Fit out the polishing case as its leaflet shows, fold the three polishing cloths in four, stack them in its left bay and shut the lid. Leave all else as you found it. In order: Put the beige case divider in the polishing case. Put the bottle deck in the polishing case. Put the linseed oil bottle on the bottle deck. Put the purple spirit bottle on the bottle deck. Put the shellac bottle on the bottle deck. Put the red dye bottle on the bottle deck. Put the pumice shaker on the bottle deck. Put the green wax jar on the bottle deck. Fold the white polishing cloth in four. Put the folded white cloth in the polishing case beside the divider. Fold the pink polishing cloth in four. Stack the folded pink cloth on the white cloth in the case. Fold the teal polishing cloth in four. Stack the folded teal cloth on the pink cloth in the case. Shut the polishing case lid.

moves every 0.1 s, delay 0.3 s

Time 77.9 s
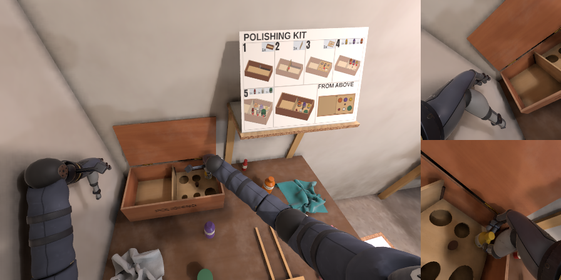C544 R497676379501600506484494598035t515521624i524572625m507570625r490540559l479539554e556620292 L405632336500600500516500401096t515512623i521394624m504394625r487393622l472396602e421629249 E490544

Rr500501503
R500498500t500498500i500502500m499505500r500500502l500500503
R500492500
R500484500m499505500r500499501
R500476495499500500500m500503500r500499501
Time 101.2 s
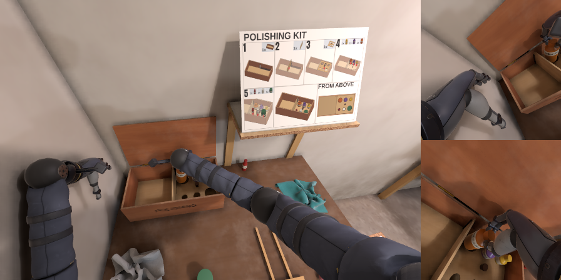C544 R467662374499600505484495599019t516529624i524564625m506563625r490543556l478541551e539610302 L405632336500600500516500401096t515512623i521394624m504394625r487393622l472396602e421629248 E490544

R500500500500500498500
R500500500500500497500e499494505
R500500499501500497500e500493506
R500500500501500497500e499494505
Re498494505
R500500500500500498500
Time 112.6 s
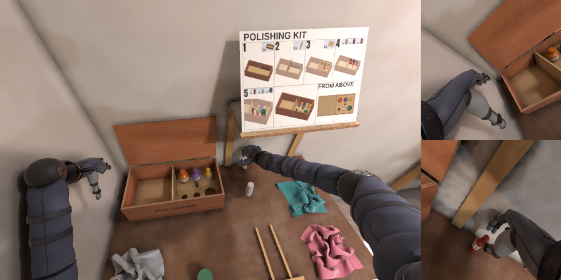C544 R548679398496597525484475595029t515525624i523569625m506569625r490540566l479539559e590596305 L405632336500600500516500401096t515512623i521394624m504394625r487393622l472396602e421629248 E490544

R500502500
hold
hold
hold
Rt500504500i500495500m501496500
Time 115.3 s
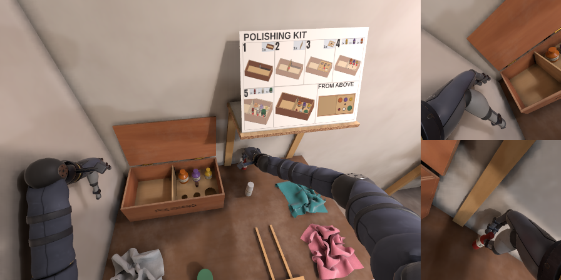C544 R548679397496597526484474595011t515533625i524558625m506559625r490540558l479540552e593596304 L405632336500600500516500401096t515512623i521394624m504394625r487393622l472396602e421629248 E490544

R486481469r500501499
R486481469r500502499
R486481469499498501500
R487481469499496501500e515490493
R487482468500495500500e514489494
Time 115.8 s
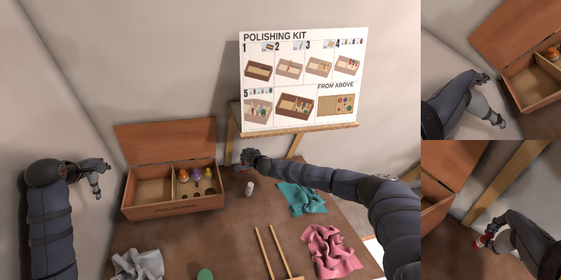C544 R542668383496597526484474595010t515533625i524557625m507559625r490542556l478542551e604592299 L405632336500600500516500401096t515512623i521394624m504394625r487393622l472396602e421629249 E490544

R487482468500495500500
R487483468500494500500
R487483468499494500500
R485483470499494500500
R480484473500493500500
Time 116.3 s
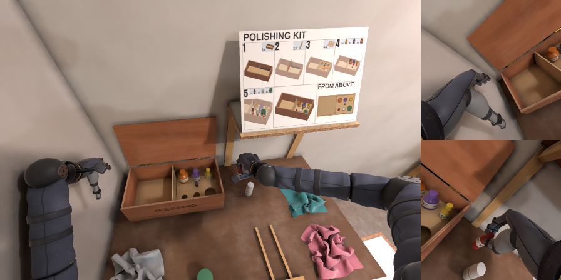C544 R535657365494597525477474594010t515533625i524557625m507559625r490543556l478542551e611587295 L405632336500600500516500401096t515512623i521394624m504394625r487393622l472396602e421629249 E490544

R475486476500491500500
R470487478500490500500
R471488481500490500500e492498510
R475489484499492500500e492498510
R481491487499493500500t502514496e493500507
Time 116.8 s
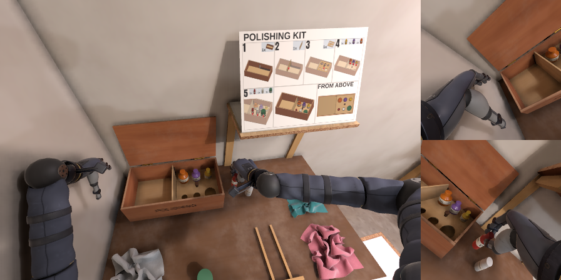C544 R524649351491597524464474590010t515533625i524557625m507559625r490543556l478542551e612586295 L405632336500600500516500401096t515512623i521394624m504394625r487393622l472396602e420629249 E490544

R486494490500495500500e495501504
R491496494500497500500
R496498497
hold
hold
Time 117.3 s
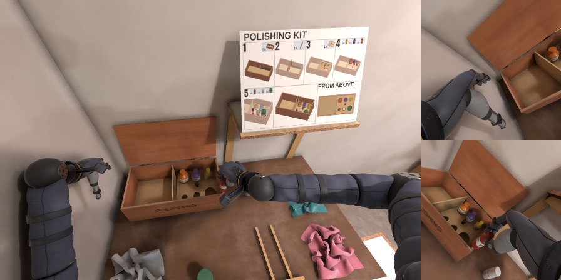C544 R513644343488597523453474584010t515533625i524557625m507559625r490543556l478542551e608586298 L405632336500600500516500401096t515512623i521394624m504394625r487393622l472396602e421629248 E490544

hold
R500500500e501506496
Re501515489
Re501522484
R500500500e500525481
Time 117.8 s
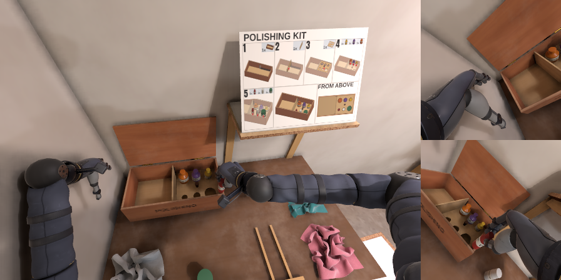C544 R512644343488597522453475584010t515533625i524557625m507559625r490543556l478542551e608587298 L405632336500600500516500401096t515512623i521394624m504394625r487393622l472396602e421629248 E490544

Re498526480
Re496525480
Re495525479
Re493526478
Re490527477
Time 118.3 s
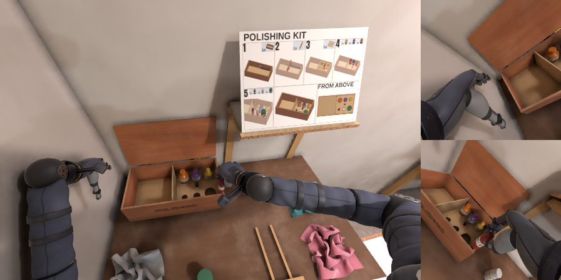C544 R512644343488597522453475584010t515533625i524557625m507559625r490543556l478542551e607600288 L405632336500600500516500401096t515512623i521394624m504394625r487393622l472396602e421629248 E490544

Re488527476
Re485526475
Re482526474
Re481524475
Re487516484
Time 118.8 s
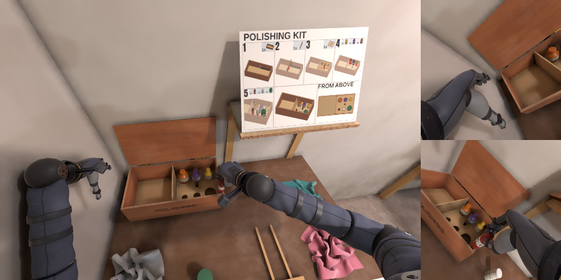C544 R512644343488597522453475584010t515533625i524557625m507559625r490543556l478542551e602614276 L405632336500600500516500401096t515512623i521394624m504394625r487393622l472396602e421629248 E490544

Rt503514495i498492497m499493497
hold
hold
hold
R497500500500497500500
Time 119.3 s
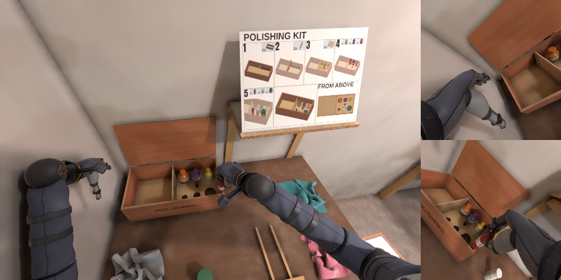C544 R512644343488597522453475584010t516533625i524557625m506558625r490543556l478542551e596620269 L405632336500600500516500401096t515512623i521394624m504394625r487393622l472396602e421629248 E490544

R492500500500495500500
R488500501499492499500
R484499501499490499500
R483500501499489499500
R482500501498489500500
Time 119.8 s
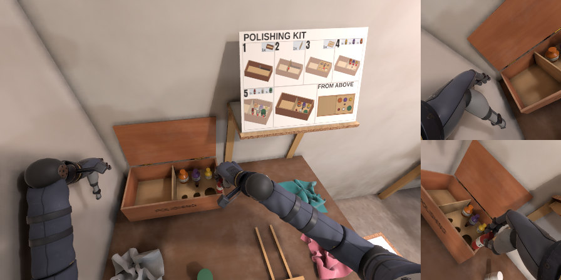C544 R509644343487597521447475581010t516533624i524557625m506558625r490543556l478542551e596620272 L405632336500600500516500401096t515512623i521394624m504394625r487393622l472396602e421629249 E490544

R482500501498489500500t501514496m500495498
R482500500499489499500
R483500501499489499500
R483499501498489499500
R482500502498489500500
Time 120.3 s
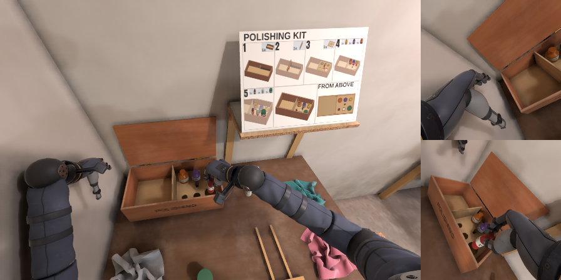C544 R500645343485598515431478569010t516532625i524557625m506558625r490543556l478542551e593617281 L405632336500600500516500401096t515512623i521394624m504394625r487393622l472396602e421629248 E490544

R482500502499489500500
R481500503500489500500
R480500504500489500500
R480501505500489500500
R479501505500488500500
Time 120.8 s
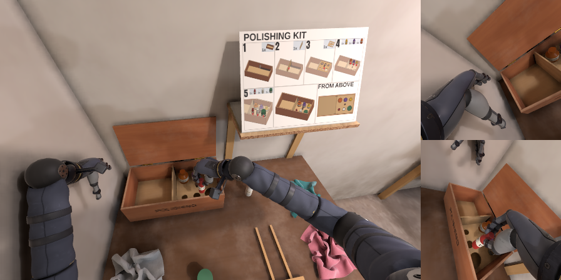C544 R490645344483598510418480554010t516532625i524557625m506558625r490543556l478542551e587614290 L405632336500600500516500401096t515512623i521394624m504394625r487393622l472396602e421629248 E490544

R480501506500488500500t500514496
R480502506500489500500
R480504506500489501500
R480508505500490501500
R483516505500492500500
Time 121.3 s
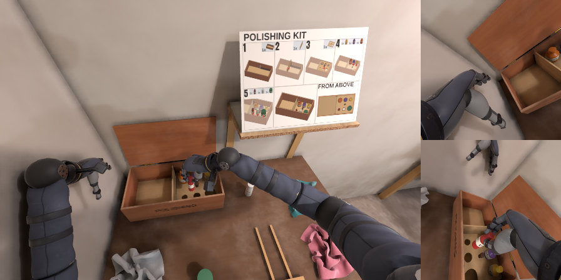C544 R479646347482598506408481535010t515532625i524557625m506558625r490543556l478542551e579611298 L405632336500600500516500401096t515512623i521394624m504394625r487393622l472396602e421629248 E490544

R488526505500494500500
R493530504500496500500
R498531501
R500528500
R501524499
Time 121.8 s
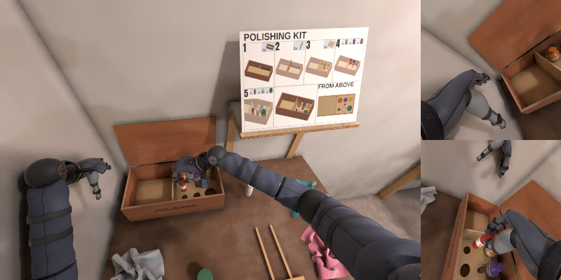C544 R471656350481598503404481522010t515532625i524557625m506558625r490543556l478542551e569611301 L405632336500600500516500401096t515512623i521394624m504394625r487393622l472396602e421629248 E490544

R500517499
R500512500
R500506500
R500502500
R500500500
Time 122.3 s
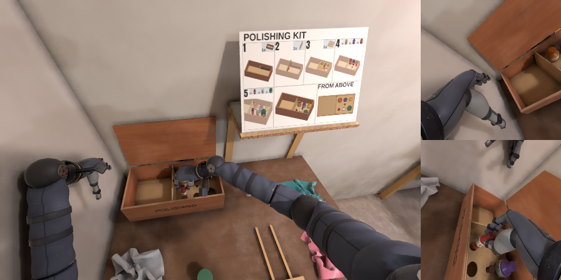C544 R471667350481598503404481521010t515532625i524557625m506558625r490543556l478542551e566614299 L405632336500600500516500401096t515512623i521394624m504394625r487393622l472396602e421629248 E490544

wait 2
R500501499501500500500
R500502499
R500503498502500499500
R499502498
R499501499501500500500
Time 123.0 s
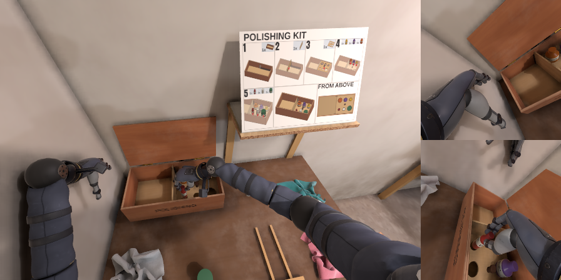C544 R471668350481598504404481521010t515532625i524557625m506558625r490543556l478542551e566615298 L405632336500600500516500401096t515512623i521394624m504394625r487393622l472396602e421629248 E490544

hold
hold
hold
R500500500
R500502500
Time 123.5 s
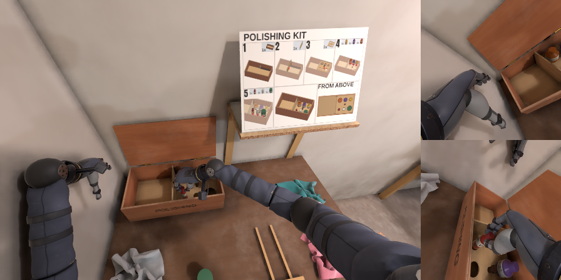C544 R470669349481598506404481521010t515532625i524557625m506558625r490543556l478542551e566615298 L405632336500600500516500401096t515512623i521394624m504394625r487393622l472396602e421629248 E490544

R500503500
R501504499
R501504499
R500504500
R500503500
R500503500
R500502500
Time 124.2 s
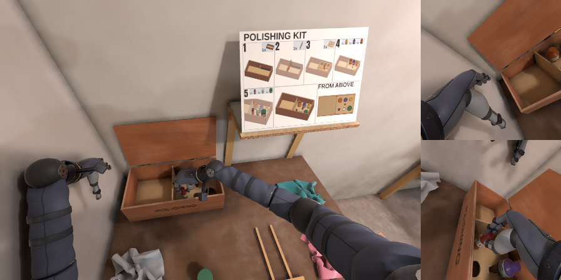C544 R470671349482598506404481521010t515532625i524557625m506558625r490543556l478542551e566616298 L405632336500600500516500401096t515512623i521394624m504394625r487393622l472396602e421629248 E490544

hold
R500500500
Rt502515495i498493498
hold
hold
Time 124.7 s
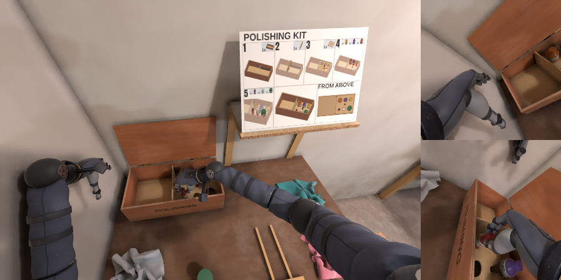C544 R470672349482598506404481521010t515532625i524557625m506558625r490543556l478542551e565616297 L405632336500600500516500401096t515512623i521394624m504394625r487393622l472396602e421629248 E490544

R500502500
R500504500
R500505500
R500506499
R500508499
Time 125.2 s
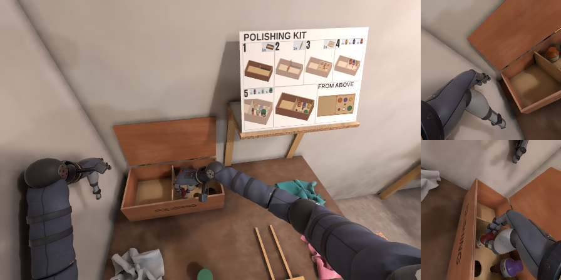C544 R470673349481598506404481521010t515533624i523557626m506559625r490543556l478542551e565616297 L405632336500600500516500401096t515512623i521394624m504394625r487393622l472396602e421629248 E490544

R500508500
R501508500
R500507500
R500507500
R500505500
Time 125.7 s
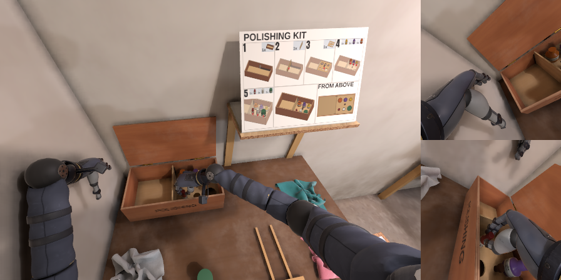C544 R470677349482598506404481521010t515533624i523557626m506559625r490543556l478542551e564617296 L405632336500600500516500401096t515512623i521394624m504394625r487393622l472396602e421629248 E490544

R500504499
R500503500
hold
hold
hold
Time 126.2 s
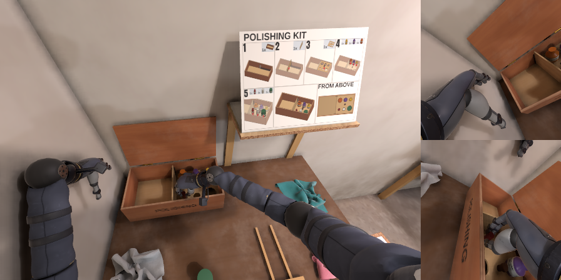C544 R470680349481598506404481521010t515533624i523557626m506559625r490543556l478542551e562617296 L405632336500600500516500401096t515512623i521394624m504394625r487393622l472396602e421629248 E490544

Rt500507498i499496499m500497499
Rt499500500i500499500m500499500
R500501500t500499500i500502500m500502500
Rt500498500i500503500m500503500
Rt500497500i500504500m500504500
Rt500493500i500509500m500507500r500499502l500499501
Rt500495500i500507500r500497503l501497503
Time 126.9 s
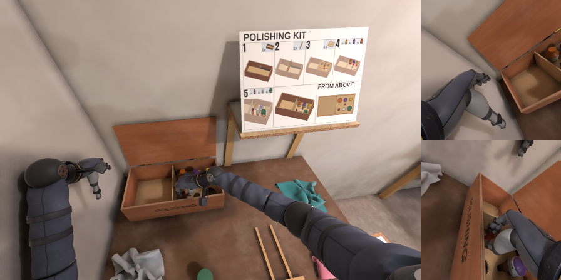C544 R470680350481598506404481521014t515531625i523559626m506561625r490543556l478542551e562617296 L405632336500600500516500401096t515512623i521394624m504394625r487393622l472396602e421629249 E490544

Rt500498500r500498506l500499504
Rr500499504l500499503
Rt500501500l500501504
Rr500500502l501499504
Rr500500502l501499504
